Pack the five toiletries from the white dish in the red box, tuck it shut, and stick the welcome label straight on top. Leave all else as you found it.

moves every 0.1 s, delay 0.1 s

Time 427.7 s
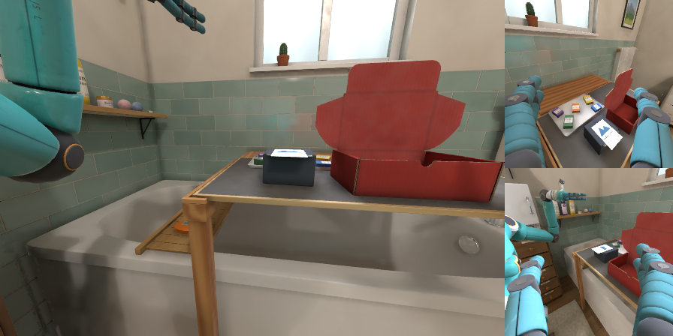C513 R581469270425507566566501575126t500425646i512574647m488574647e615517179 L477439349580507560560499420126t500575645i512426647m488426647e415508314 E520513

hold
R500497500 L500497500e492496498
R500491499e497500508 L500491499e478486493
R500484499501500500500e495497513 L499484498501500500500e470476489
R500479499e496490512 L499477498e471470488
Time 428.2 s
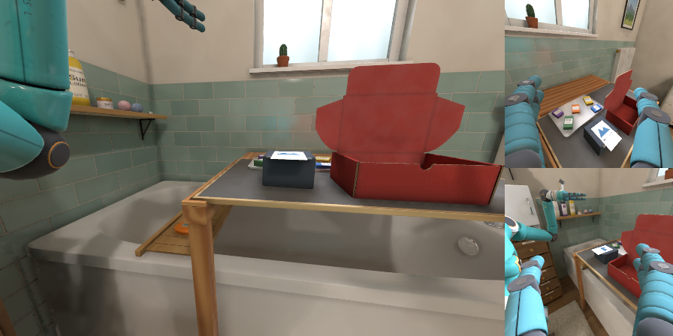C513 R581469269425506566566500575126t500425646i512574647m488574647e614519181 L477438348580506559560499420126t500575645i512426647m488426647e408506312 E520513

R499500498e500500499 L500499499500500500500
R498493497 L499498498
hold
hold
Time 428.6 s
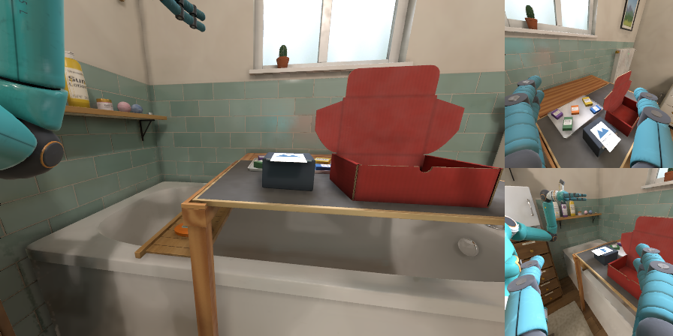C513 R581468269425506566566500575126t500425646i512574647m488574647e614519181 L478438348580507559559499420126t500575645i512426647m488426647e408506312 E520513

hold
E499501
E484514
E456540
E421571
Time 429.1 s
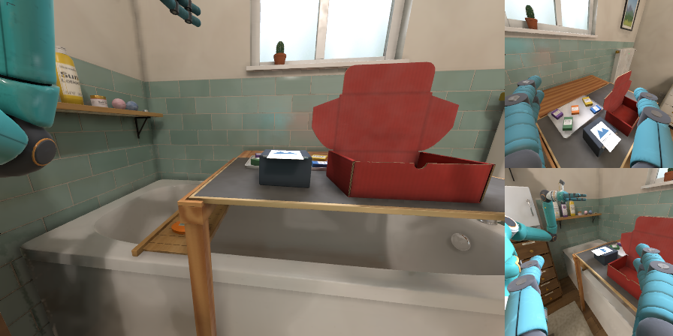C517 R578467275421506561561500579126t500425646i512574647m488574647e616518189 L470437347576506564565499424126t500575645i512426647m488426647e403505306 E517516

E393596
E379608
E384604
E406585
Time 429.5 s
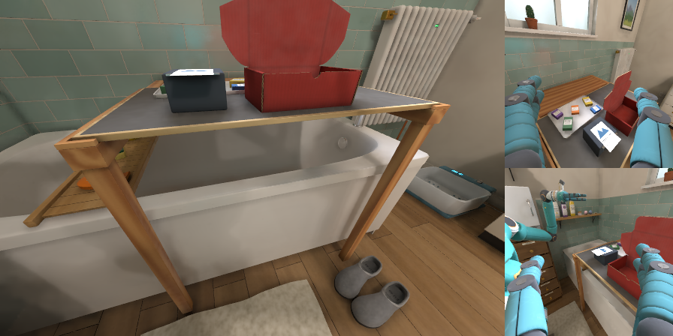C541 R546457310402506517517500598126t500425646i512574647m488574647e620508252 L417427323538506592593499462126t500575645i512426647m488426647e376495257 E489541

E440554
hold
hold
hold
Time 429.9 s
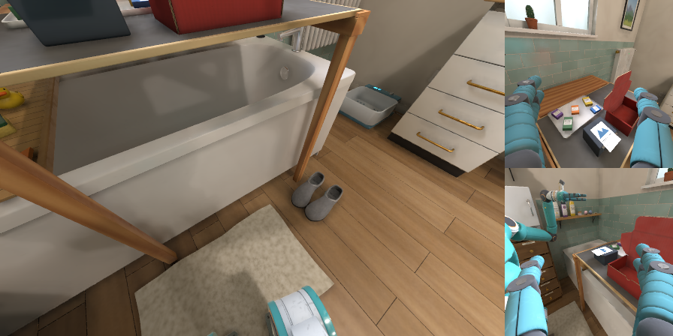C552 R528453321400506497497500600126t500425646i512574647m488574647e612504279 L399423308518506598598499482126t500575645i512426647m488426647e373491234 E477552

hold
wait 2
B500500499
B504500493
B511501480
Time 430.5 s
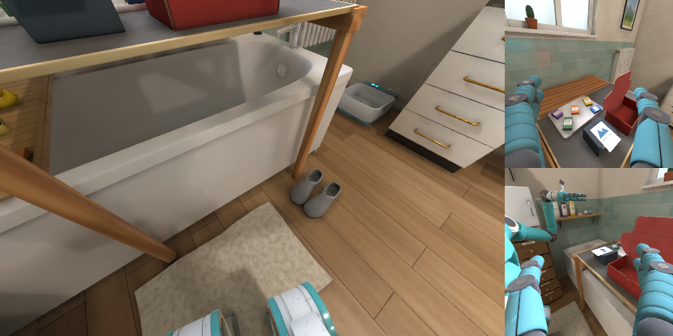C552 R528453321400506496496500600126t500425646i512574647m488574647e612504281 L399423307517506598599499483126t500575645i512426647m488426647e373491234 E477552

B519501464
B526501450
B532501439
L500500501 B535502433
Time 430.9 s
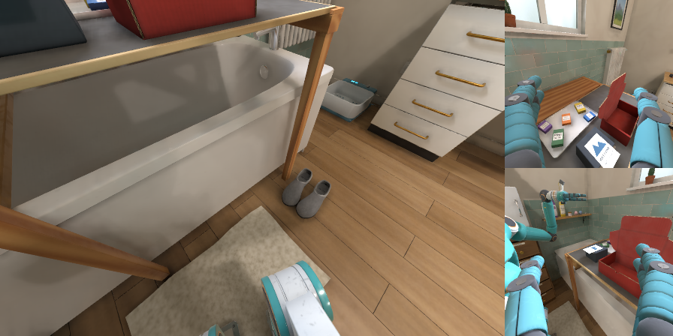C552 R528453321400506497497500600126t500425646i512574647m488574647e612504280 L399423307517506598599499483126t500575645i512426647m488426647e373491234 E477552

B537502430
B536501431
B534501436
B530501444
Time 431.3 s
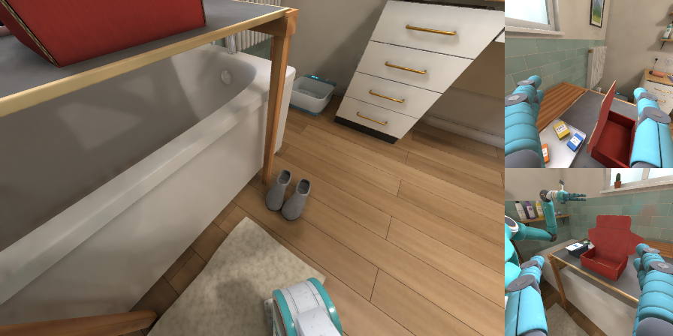C552 R528453321400506497497500600126t500425646i512574647m488574647e612504280 L399423307517507598598499483126t500575645i512426647m488426647e373491234 E477552

R500500499 B523501455
B516501468
L501499498501500500500 B508501484
L501499498
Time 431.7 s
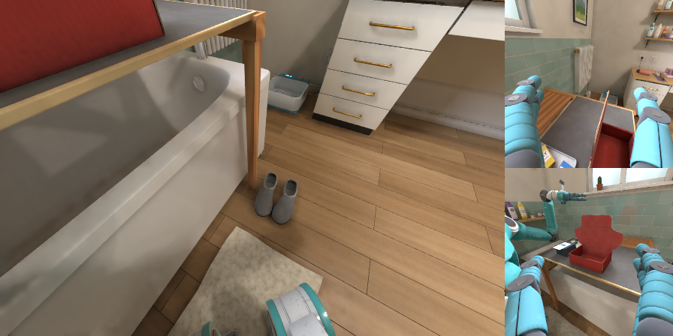C552 R528453321400506496496500600126t500425646i512574647m488574647e612504280 L399423307517506598598499483126t500575645i512426647m488426647e374491233 E477552

hold
hold
hold
hold
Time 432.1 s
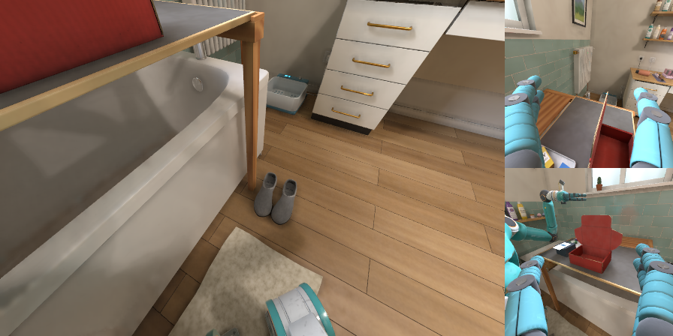C552 R528453321400506496496500600126t500425646i512574647m488574647e612504280 L399423307517506598599499483126t500575645i512426647m488426647e373492234 E477552

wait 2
R500499500 L500499500
R500495500e495500503 L500494499e493490487
R501487499501500500500e490496505 L501486499e489478476
R501479499e489489504 L501479498501500501500e490470473
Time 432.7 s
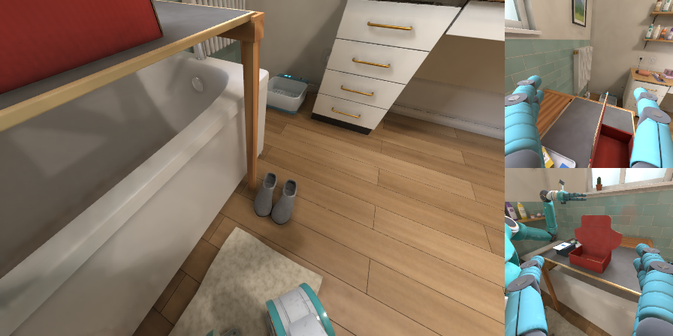C552 R528453321400506496496500600126t500425646i512574647m488574647e610505281 L399422307517506598599499483126t500575645i512426647m488426647e371488229 E477552

R501474499e491483505 L500473498e491465474
R501470499500500501500e492479507 L500470499e491460478
R500473500e494480504 L501473499501500500500e495466483
R500478500501500500500e495481500 L501477499e499472485
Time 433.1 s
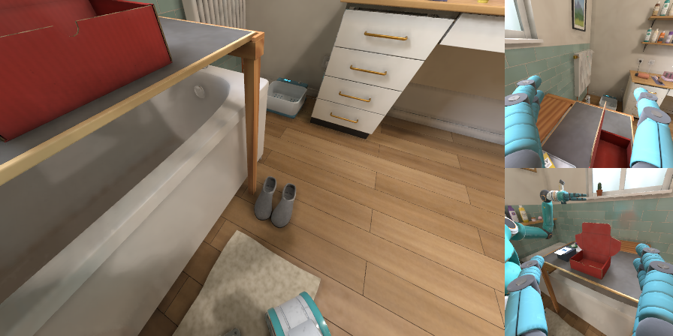C552 R529451319400505496496499600126t500425646i512574647m488574647e607507283 L400420305517505598599500483126t500575645i512426647m488426647e368482218 E477552

R501481499e495482498 L500480499e501475486
R501479499e495481498 L500478499e501473486
R501480500500501500500e495480497 L500479499e502472485
R501480501e495480496 L500481500e502472484
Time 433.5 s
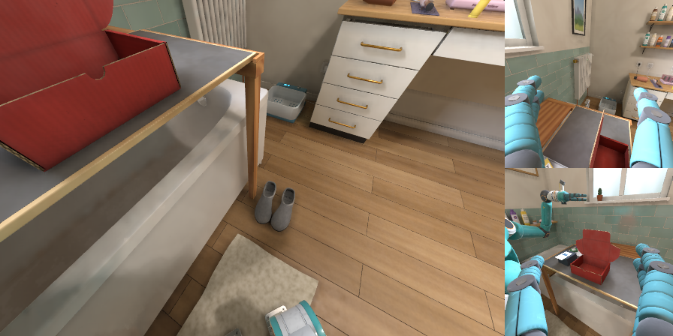C552 R529452317400505496496498600126t500425646i512574647m488574647e605509281 L400421303517504598599500483126t500575645i512426647m488426647e369481210 E477552

R500483501e496480495 L500484501e503474483
R499488501499500499500e496482492 L499489502499500499500e504476482
R499495503498500499500e496487490 L498497504498500499500e505481482
R499502503498500499500 L498505504e502490487
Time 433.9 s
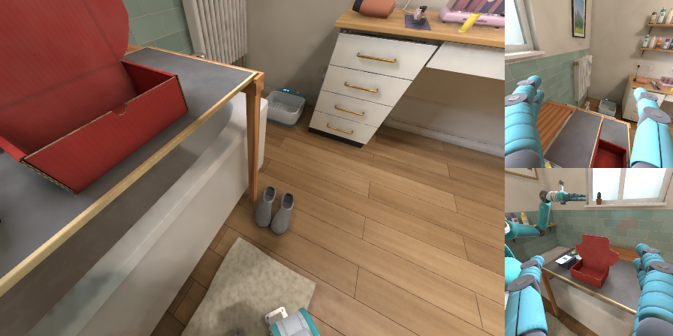C552 R530458316400506496496499600126t500425646i512574647m488574647e604514277 L401427302517504598599500483126t500575645i512426647m488426647e371483202 E477552

L499506503
hold
hold
L500497499500500500500
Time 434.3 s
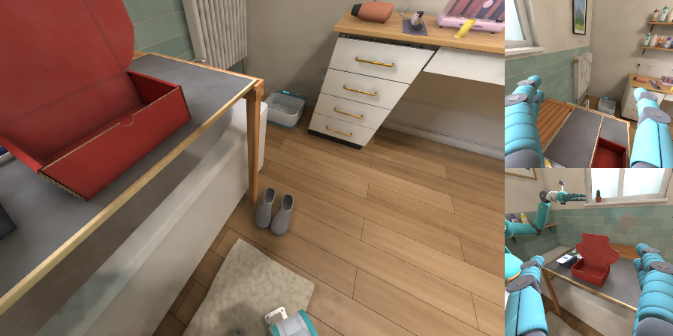C552 R529461317400506496496501600126t500425646i512574647m488574647e604515276 L400431303517506598599499483126t500575645i512426647m488426647e371484200 E477552

L500499499 E504496
E524478
E554450
E582425
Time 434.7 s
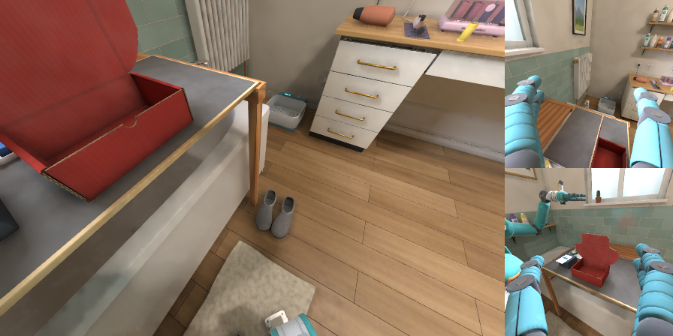C549 R534462315400506502502500600126t500425646i512574647m488574647e606516270 L404432308522506597597499478126t500575645i512426647m488426647e369485206 E480549

E592415
E580426
E551453
hold
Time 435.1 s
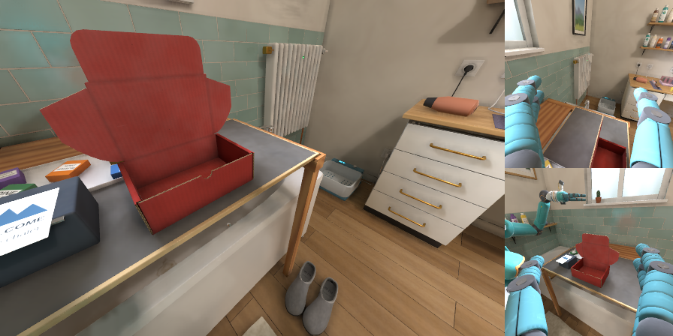C530 R561469292407506537537500593126t500425646i512574647m488574647e613523224 L438439332556506583583499444126t500575645i512426647m488426647e369492249 E501530

hold
hold
hold
hold
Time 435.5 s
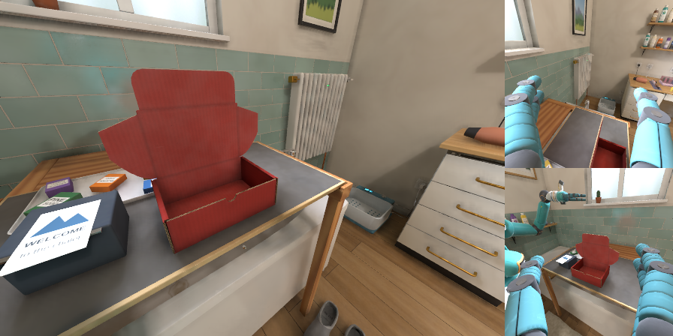C527 R565470288410506542542500591126t500425646i512574647m488574647e612525218 L443440334560506580580499440126t500575645i512426647m488426647e370493256 E504527

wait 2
R500499499500500501500
R499497499498499503500
R497493497496498506500
R496489496494497509500e501498498
R495486494492496512500e503498497
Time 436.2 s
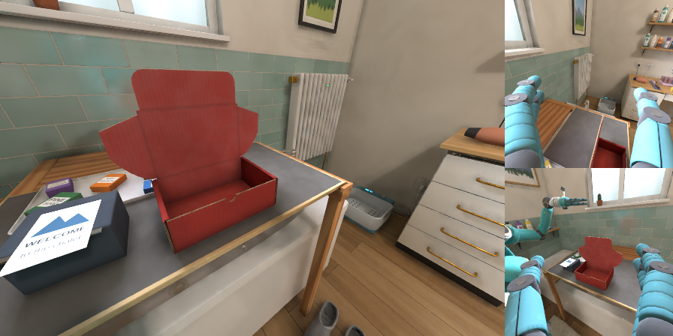C527 R563467287408501539539509592126t500425646i512574647m488574647e612525218 L443440334560506580580499440126t500575645i512426647m488426647e370493256 E504527

R495483493490494515500e502498498
R495481492488493517500e502499498
R496476491485491520500e502498498
R498475492481489522500e502499497
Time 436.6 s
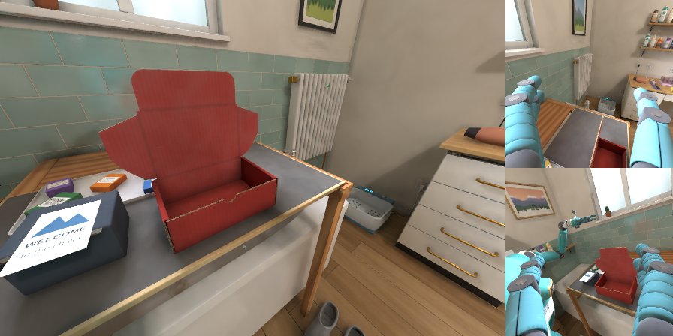C527 R561458283406484531524534591126t500425646i512574647m488574647e613524217 L443440334560506580580499440126t500575645i512426647m488426647e370493256 E504527

R501471492479488524500e502498497
R504470493476486526500e502499496
R508470495473483528500e502499496
R513469499470481530500e503498496
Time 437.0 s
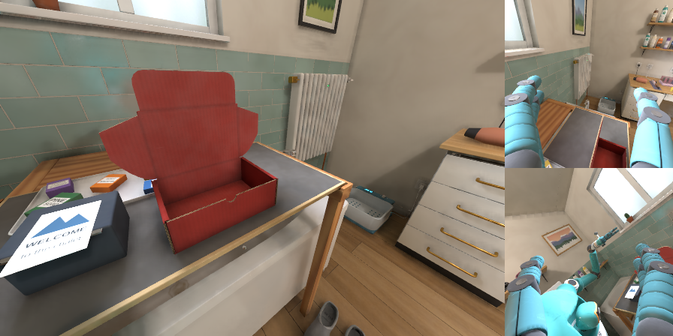C527 R563444280412457522485567573126t500425646i512574647m488574647e615523215 L443440334560506580580499440126t500575645i512426647m488426647e370493256 E504527

R517470503468479531500e503498496
R521473508466476532500e503498496
R525476514463473534500e503498496
R528482521461471535500e503498495
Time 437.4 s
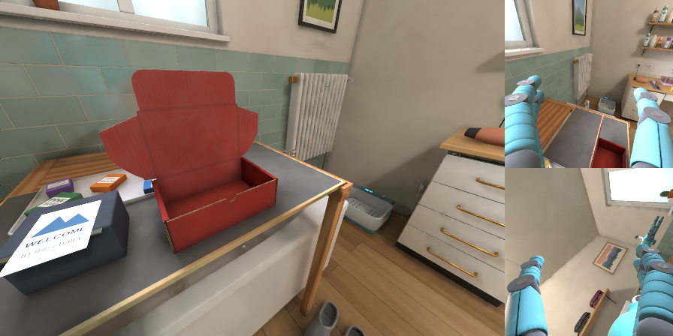C527 R573431283432430523432571518126t500425646i512574647m488574647e616521213 L443440334560506580580499440126t500575645i512426647m488426647e370493256 E504527

R529490527460469536500e503498495
R529498533459468537500e503497495
R527508538458467539500e503497495
R524517542458466540500
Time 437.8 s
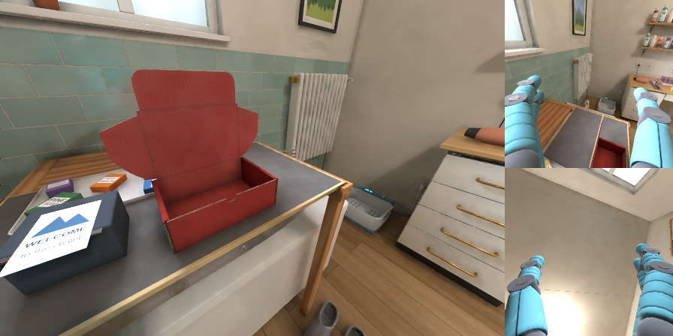C527 R586430298460420545415514448126t500425646i512574647m488574647e618520211 L443440334560506580580499440126t500575645i512426647m488426647e370493256 E504527

R518525544458469539500
R511526544459477533500
R504525540462486522500
R507528537464492517500e513479503
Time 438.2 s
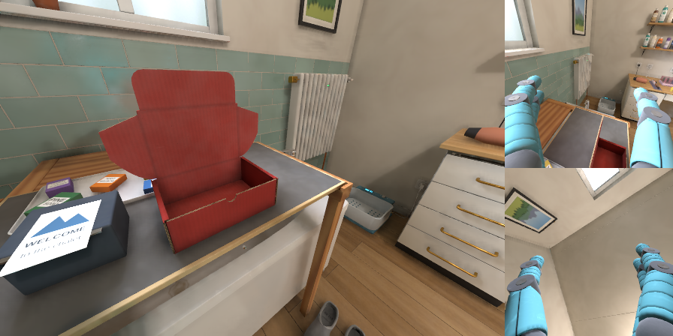C527 R592441318473441576449441437126t500425646i512574647m488574647e622514211 L443440334560506580580499440126t500575645i512426647m488426647e370493256 E504527

R519539537462495521500e508485504
R528552535461496528500e504492504
R530559529460497533500e503495504
R525561519461498534500e502496504
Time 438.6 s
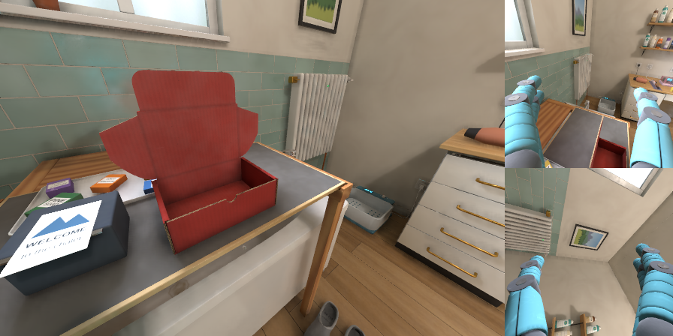C527 R603463334481484597487403481126t500425646i512574647m488574647e625509213 L443440335560506580580499440126t500575645i512426647m488426647e370493256 E504527

R518557509463498533500e501496504
R512554502465499532500e501496504
R507550495466500530500e502496504
R502545489468499527500e502496504
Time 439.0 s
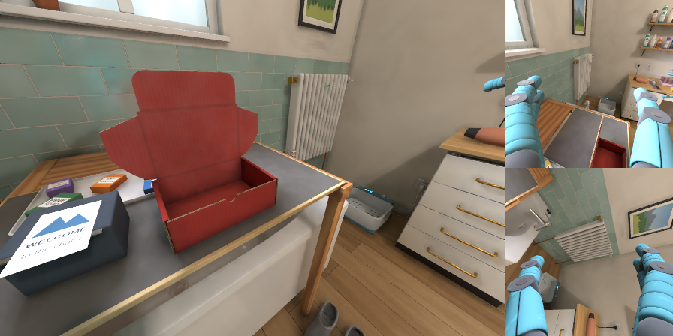C527 R608489335475525594535412533126t500425646i512574647m488574647e625508214 L443440334560506580580499440126t500575645i512426647m488426647e370493256 E504527

R498538485470499525500e502495504
R496531482472499522500e502495504
R494526480474499520500e501496503
R494520480477499518500e501496503
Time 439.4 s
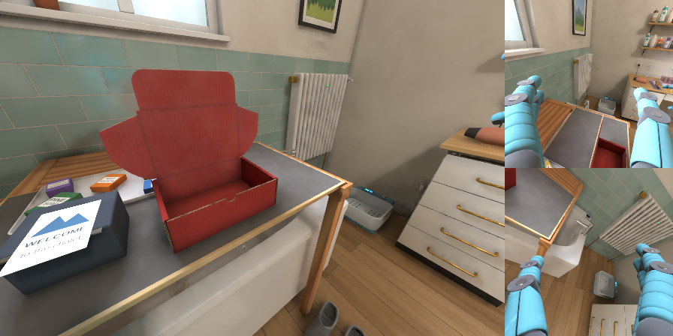C527 R606504327459550576559451564126t500425646i512574647m488574647e626507215 L443440334560506580580499440126t500575645i512426647m488426647e370493256 E504527

R494515480479499516500e501496503
R494513481481499513500e501497503
R495508483484499511500e501497502
R495505486487499509500e501498502
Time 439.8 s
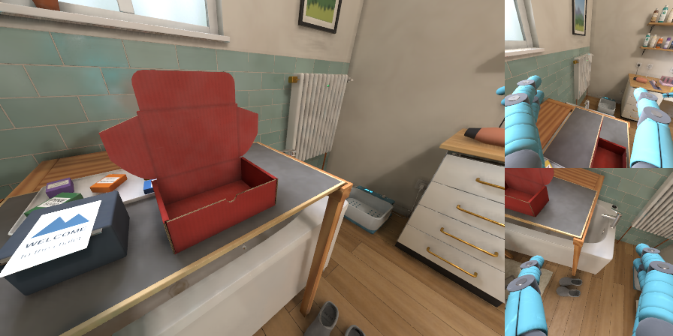C527 R603510319446560559565484574126t500425646i512574647m488574647e626505216 L443440334560506580580499440126t500575645i512426647m488426647e370493256 E504527

R496504488490499507500e501499502
R498502491492499505500e500499501
R499501494495499503500
hold
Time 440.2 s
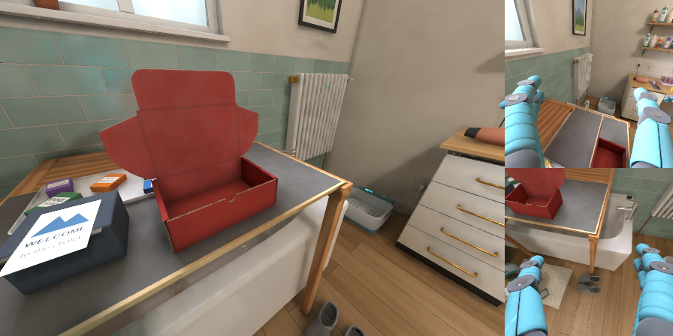C527 R601511314440561551564499577126t500425646i512574647m488574647e626505217 L443440334560505580580499440126t500575645i512426647m488426647e370493256 E504527

R499502499499500501500
R500500500
hold
hold
hold
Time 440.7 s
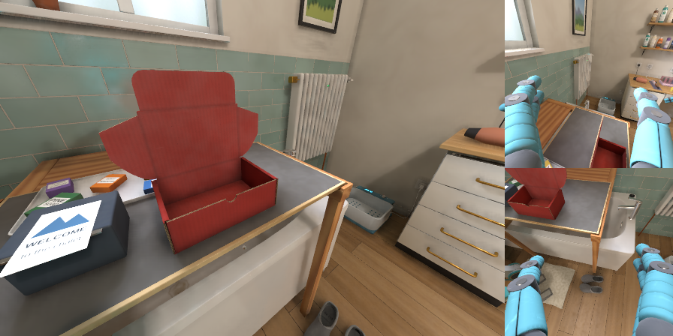C527 R601511314439561551564500577126t500425646i512574647m488574647e626505217 L443440334560506580580499440126t500575645i512426647m488426647e370493256 E504527

L501500499499501499500
L502500498498502498500
L503501497497503496500e499500498
L504501495496504494500
L506501493495505491500e498502496
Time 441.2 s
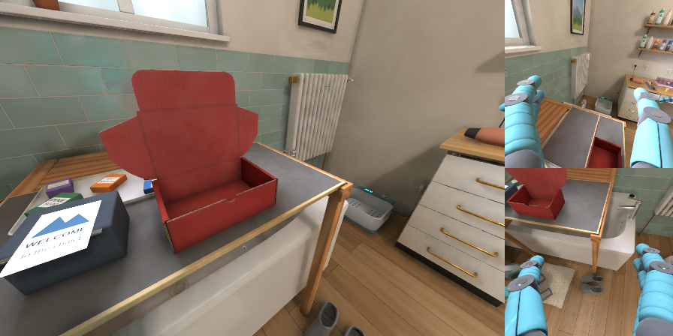C527 R601511314440561551564500577126t500425646i512574647m488574647e626505217 L444440333563506577578493437126t500575645i512426647m488426647e370494255 E504527

L507501492494506489500e497502495
L508501490492507488500e497502495
L508499488490509486500e498503495
L507498487489510484500e498503494
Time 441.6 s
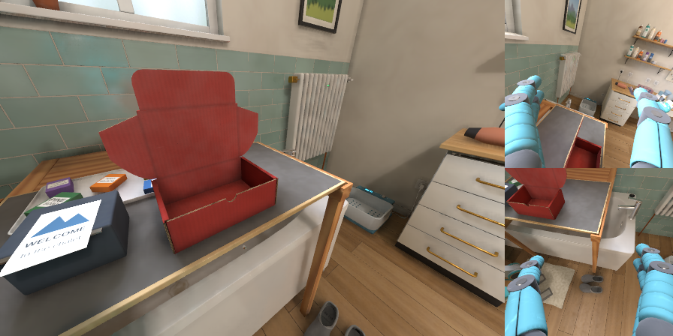C527 R601511314440561551564500577126t500425646i512574647m488574647e626505217 L448440329571503570568473432126t500575645i512426647m488426647e369494253 E504527

L506497487487510482500e497504493
L506496486486510480500e497504492
L504493484484511478500e497504491
L502491484482512477500e496504490
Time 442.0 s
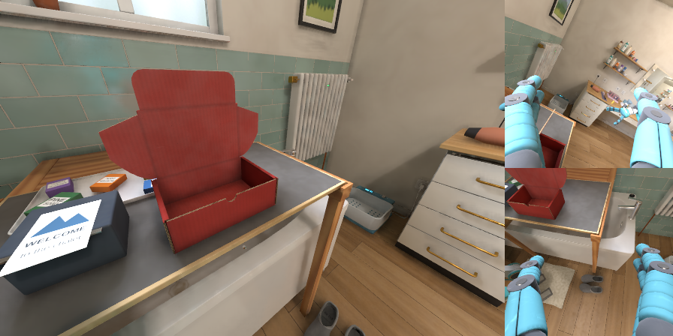C527 R601511314439561551564500577126t500425646i512574647m488574647e626505217 L451438323581494559545442432126t500575645i512426647m488426647e368496250 E504527

L499489485481513475500e497505490
L496487486480513473500e497506490
L492485488478513472500e496505489
L488484490476513471500e496505488
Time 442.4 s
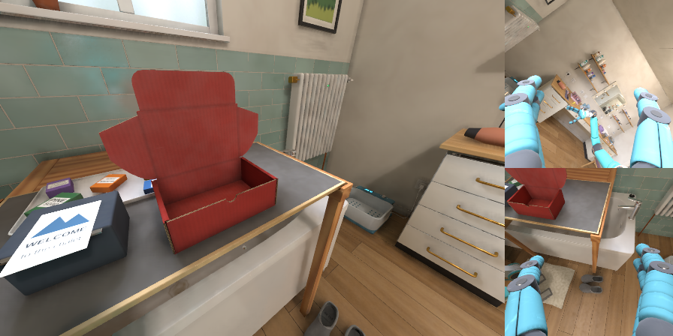C527 R601511314440561551564500577126t500425646i512574647m488574647e626505217 L450433316585477547505414450126t500575645i512426647m488426647e366498245 E504527

L483483492475513470500e497505487
L479484496473513468500e497505487
L475485501472513467500e496505487
L471487505471513466500e496504487
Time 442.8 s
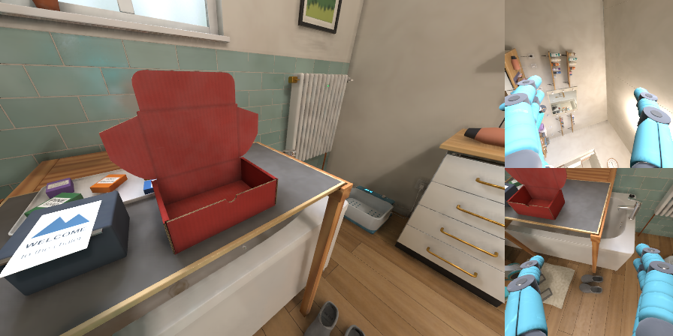C527 R601511314440561551564500577126t500425646i512574647m488574647e626505217 L441425313578457544456411491126t500575645i512426647m488426647e364500239 E504527

L467490508471513466500e497504486
L464495512470513465500e497503485
L462500515470513464500e497503485
L462506518469512463500
